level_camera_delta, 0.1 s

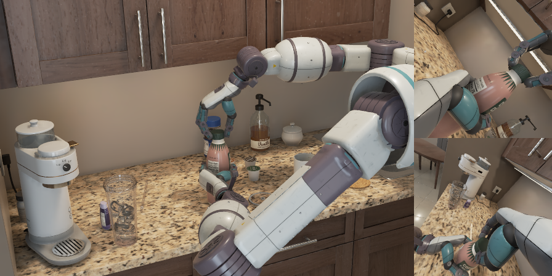R 7 616 1652, 0 100 1, -100 0 2, 34, tips 21 29 153, 31 82 154, 6 83 154. L 26 751 1682, 42 -2 91, 91 0 -42, 40, tips 23 -30 151, 29 -95 152, 7 -86 152. Camera 867, -2 36 93, 100 4 0

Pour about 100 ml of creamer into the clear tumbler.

R500500500500500500485t505542485i498472490m501485494 L500500500499500500485t505466491i499524496m500505498
